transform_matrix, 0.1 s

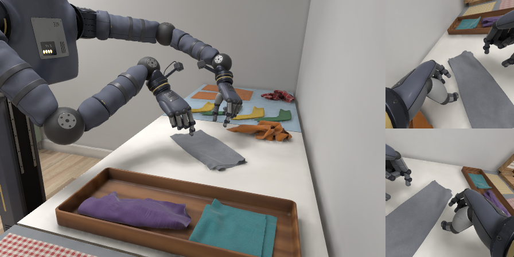R 529 72 87, 16 22 -96, 82 -57 1, 30, tips 15 16 124, 15 77 125, 6 43 74, -10 40 66, -21 39 60. L 619 200 88, -19 -20 -96, -73 68 0, 30, tips 14 -16 125, 15 -78 126, 6 -44 74, -10 -40 66, -21 -39 59. Base. Camera 780 -745 401, -25 91 -34, 96 28 4
right matrix: 0.542 0.824 0.164 0.529 0.794 -0.566 0.221 0.072 0.275 0.010 -0.961 0.087; gripper: 0.030; thumb: 0.015 0.016 0.124; index: 0.015 0.077 0.125; middle: 0.006 0.043 0.074; ring: -0.010 0.040 0.066; little: -0.021 0.039 0.060
left matrix: -0.657 -0.729 -0.190 0.619 -0.702 0.684 -0.199 0.200 0.275 0.003 -0.962 0.088; gripper: 0.030; thumb: 0.014 -0.016 0.125; index: 0.015 -0.078 0.126; middle: 0.006 -0.044 0.074; ring: -0.010 -0.040 0.066; little: -0.021 -0.039 0.059
base: 0.000 0.000 0.000

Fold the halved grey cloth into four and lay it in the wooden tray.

right matrix: 0.562 0.811 0.164 0.525 0.779 -0.585 0.226 0.074 0.279 0.001 -0.960 0.087; index: 0.015 0.078 0.126; middle: 0.006 0.043 0.075
left matrix: -0.681 -0.708 -0.190 0.621 -0.679 0.707 -0.200 0.197 0.275 -0.007 -0.961 0.087; thumb: 0.015 -0.016 0.125; middle: 0.006 -0.043 0.075; ring: -0.010 -0.040 0.067
